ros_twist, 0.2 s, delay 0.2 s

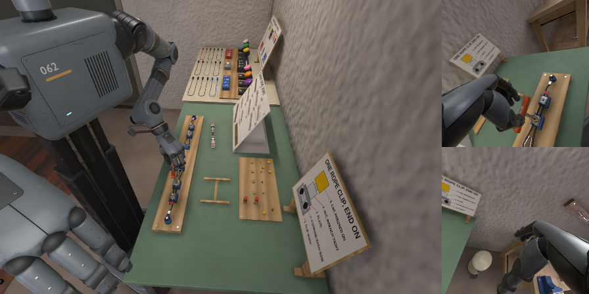R 477 -282 532, 0 0 -100, 100 0 0, 96, tips 17 -13 122, 29 106 123, 6 107 125, -18 107 121. L 241 127 160, 0 -1 -100, -98 17 0, 29, tips 16 -24 124, 26 -70 124, 6 -70 125, -13 -40 67. Base. Camera 671 -299 794, -34 65 -68, 88 47 2

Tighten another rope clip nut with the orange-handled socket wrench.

right_twist: {linear: {x: 0.000, y: 0.000, z: 0.000}, angular: {x: 0.00, y: 0.00, z: 0.00}}
right_gripper: {position: 0.096}
right_thumb: {thumb_x: 0.000, thumb_y: 0.000, thumb_z: 0.000}
right_index: {index_x: 0.000, index_y: 0.000, index_z: 0.000}
right_middle: {middle_x: 0.000, middle_y: 0.000, middle_z: 0.000}
right_ring: {ring_x: 0.000, ring_y: 0.000, ring_z: 0.000}
left_twist: {linear: {x: -0.003, y: 0.001, z: -0.073}, angular: {x: 0.00, y: 0.01, z: 0.88}}
left_gripper: {position: 0.029}
left_thumb: {thumb_x: 0.000, thumb_y: 0.000, thumb_z: 0.000}
left_index: {index_x: 0.000, index_y: 0.000, index_z: 0.000}
left_middle: {middle_x: 0.000, middle_y: 0.000, middle_z: 0.000}
left_ring: {ring_x: 0.000, ring_y: 0.000, ring_z: 0.000}
cmd_vel: {linear: {x: 0.000, y: 0.000}, angular: {z: 0.00}}
